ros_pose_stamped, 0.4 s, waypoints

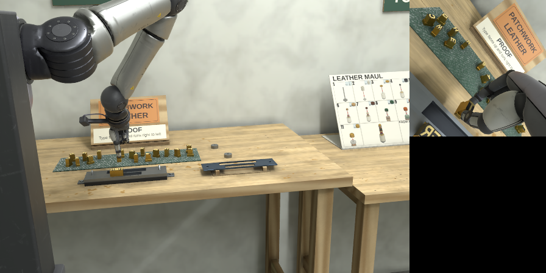R 400 -209 69, 1 -1 -100, 100 0 1, 5, tips 13 26 104, 14 50 106, 6 38 53, -8 36 46. Base. Camera -750 -312 435, 95 -12 -28, -14 -99 -3
pose: {position: {x: 0.4001, y: -0.2089, z: 0.0690}, orientation: {x: 0.708, y: 0.706, z: -0.002, w: 0.006}}
gripper: {position: 0.0048}
thumb: {thumb_x: 0.0127, thumb_y: 0.0265, thumb_z: 0.1042}
index: {index_x: 0.0136, index_y: 0.0501, index_z: 0.1055}
middle: {middle_x: 0.0057, middle_y: 0.0376, middle_z: 0.0526}
ring: {ring_x: -0.0084, ring_y: 0.0359, ring_z: 0.0463}
base: {forward: 0.0000, left: 0.0000, turn_left: 0.000}

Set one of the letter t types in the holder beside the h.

pose: {position: {x: 0.3547, y: -0.2297, z: 0.0662}, orientation: {x: 0.705, y: 0.709, z: -0.002, w: 0.004}}
gripper: {position: 0.0000}
thumb: {thumb_x: 0.0137, thumb_y: 0.0377, thumb_z: 0.1003}
index: {index_x: 0.0144, index_y: 0.0400, index_z: 0.1012}
middle: {middle_x: 0.0057, middle_y: 0.0376, middle_z: 0.0525}
ring: {ring_x: -0.0083, ring_y: 0.0360, ring_z: 0.0463}
